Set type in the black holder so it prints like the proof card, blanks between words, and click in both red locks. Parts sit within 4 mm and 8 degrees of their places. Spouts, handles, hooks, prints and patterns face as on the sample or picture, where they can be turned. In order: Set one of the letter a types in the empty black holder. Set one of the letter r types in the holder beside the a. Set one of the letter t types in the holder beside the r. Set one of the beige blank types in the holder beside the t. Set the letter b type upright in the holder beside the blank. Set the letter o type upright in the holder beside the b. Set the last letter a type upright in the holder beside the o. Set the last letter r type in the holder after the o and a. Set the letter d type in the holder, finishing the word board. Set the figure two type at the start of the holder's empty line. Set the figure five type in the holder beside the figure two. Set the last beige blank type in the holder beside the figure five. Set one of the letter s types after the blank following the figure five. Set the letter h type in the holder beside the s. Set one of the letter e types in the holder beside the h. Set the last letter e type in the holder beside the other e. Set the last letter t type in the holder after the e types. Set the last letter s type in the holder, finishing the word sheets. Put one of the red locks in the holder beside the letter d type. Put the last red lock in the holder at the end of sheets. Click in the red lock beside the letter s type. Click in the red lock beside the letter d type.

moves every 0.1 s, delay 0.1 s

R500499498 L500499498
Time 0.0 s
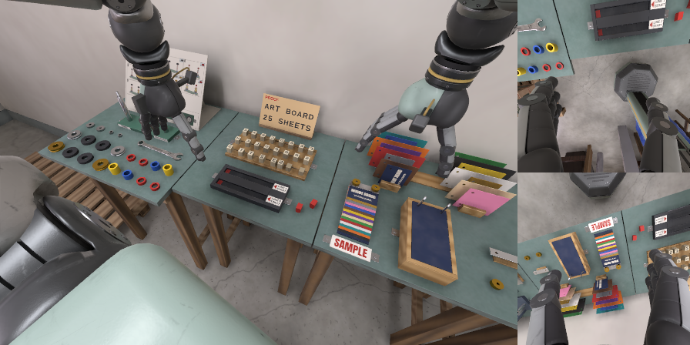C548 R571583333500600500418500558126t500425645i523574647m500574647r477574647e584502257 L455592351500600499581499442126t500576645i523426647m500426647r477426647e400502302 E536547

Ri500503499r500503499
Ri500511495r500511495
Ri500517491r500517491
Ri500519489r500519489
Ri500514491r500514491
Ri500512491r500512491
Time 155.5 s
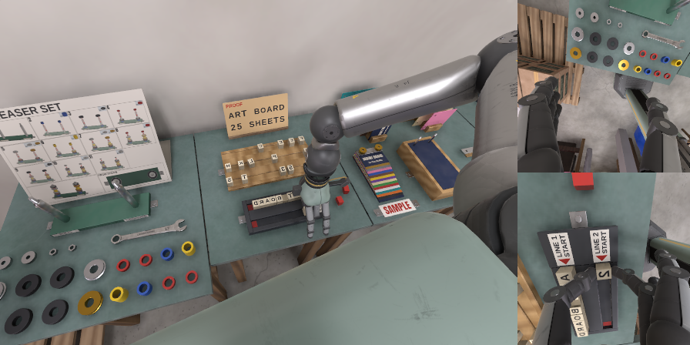C556 R538665324502600492525492403019t500481645i523580644m500518647r477577645e600556331 L372587253501600499592499539126t500576645i523426647m500426647r477426647e385498181 E477556

Rt500498500i500501499m500501500r500502499
R501497499t500494500i500503499m500505500r500503499
R501494499t500489500i500512493m500510500r500514493
R501490499t500487500i500514492m500511500r500517491
R500487500t500492500i500515490r500516490
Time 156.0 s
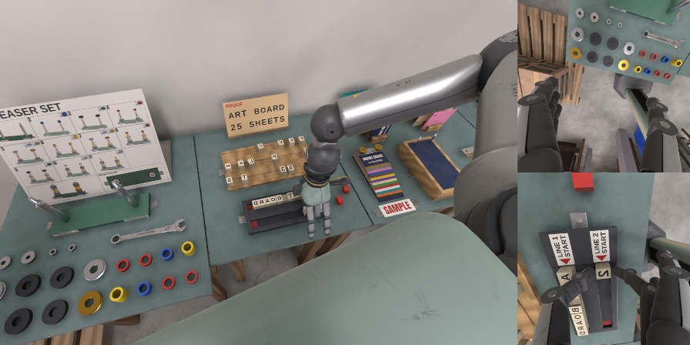C556 R538664323502600492525492403032t500474645i523586641m500524647r477585642e600555330 L372587253501600499592499539126t500576645i523426647m500426647r477426647e385498181 E477556

R499488505r500511492
R497491512i500506495
R494495525i500504497e490492506
R491498537i500504496r500504497
R489499544r500504497
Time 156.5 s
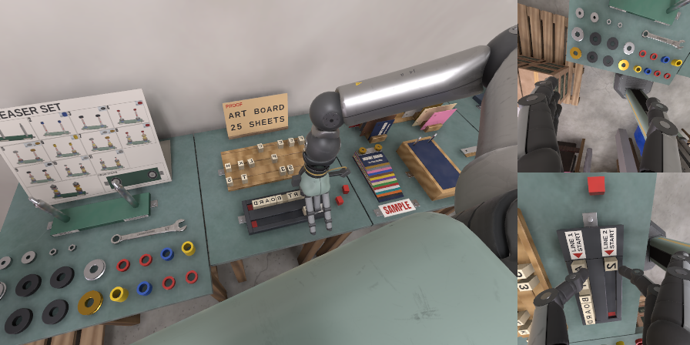C556 R536660332502600492525492403044t500468645i523599633m500530647r477597634e597552333 L372588253501600499592499539126t500576645i523426647m500426647r477426647e385498181 E477556

R488500546500501500500i500503497r500504496
R489500545r500503497
R490500544r500504497
R492500535i500501499r500503498
R494500526r500504496e484498507
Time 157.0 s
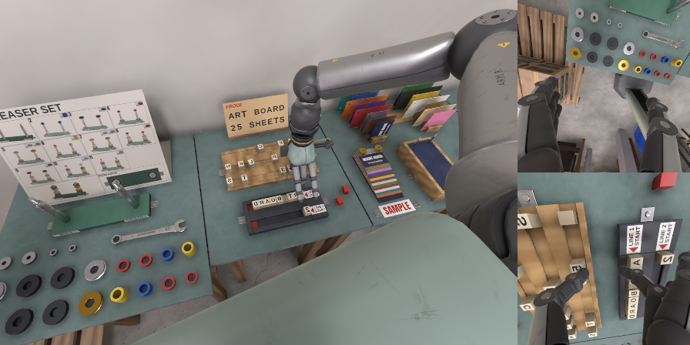C556 R530660356502600492524492403044t500468645i523602630m500530647r477600631e587552337 L372588253501600499592499539126t500576645i523426647m500426647r477426647e385498181 E477556

R497500514r500501499e489498504
R499499507r500502498e494499502
hold
hold
hold
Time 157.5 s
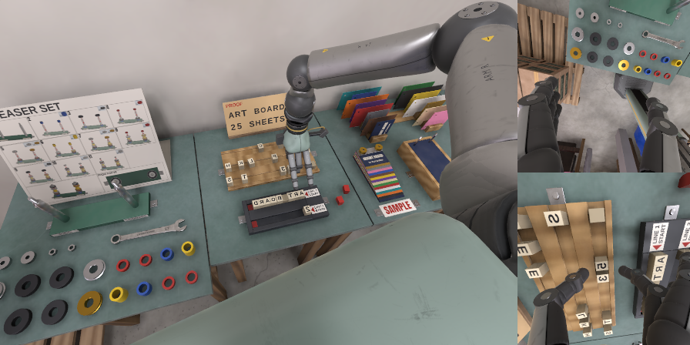C556 R528659362502600492524492403044t500468645i523602629m500530647r477601631e584550338 L372587253501600499592499539126t500576645i523426647m500426647r477426647e385498181 E477556

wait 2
R500505499t500503500m500496500r500502498
R501510499t500505500m500495500
R501513500m500495500
R500512500t500505500m500495500
R500509499t500505500m500495500
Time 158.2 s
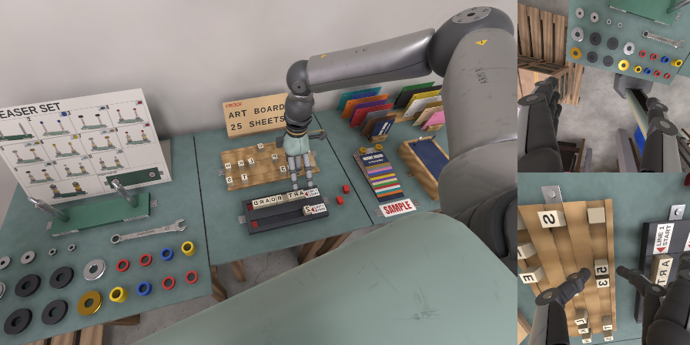C556 R528664362502600492524492403035t500472645i523602629m500526647r477600631e582553339 L372587253501600499592499539126t500576645i523426647m500426647r477426647e385498181 E477556

R501504499t500505500m500495500
R501501499t500505500m500495500
Rt500505500m500495500
Rt500505500m500495500
Rt500504500m500495500
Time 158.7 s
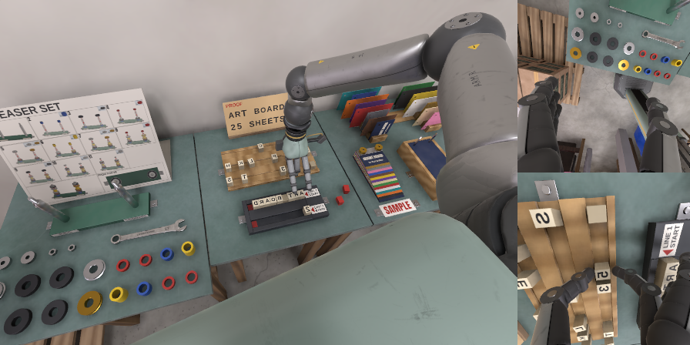C556 R528666362502600492524492403022t500479645i523602629m500519647r477600631e582554339 L372587253501600499592499539126t500576645i523426647m500426647r477426647e385498181 E477556

Rt500505500m500495500
R500498500t500502499i500499501m500496498r500502498
R500495499t500505498i500497503m500490496r500499500
R501490499t500508496i500494505m500485493r500496503
R501485499t500509496i500494505m500486494r500494505
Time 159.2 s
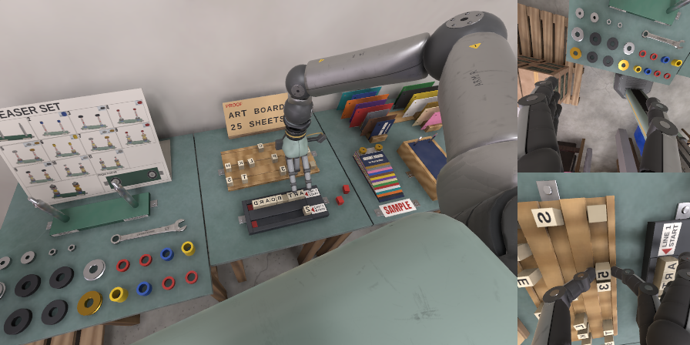C556 R528664362502600492524492403017t500481645i523600631m500516646r477597634e583553339 L372587253501600499592499539126t500576645i523426647m500426647r477426647e385498181 E477556

R501482498t500510497i500494505m500486495r500495504
R501484493i500494505r500497502
R502487487i500493505r500497502
R503493474t500509497i500493505
R505497461i500493504r500497502e515499494
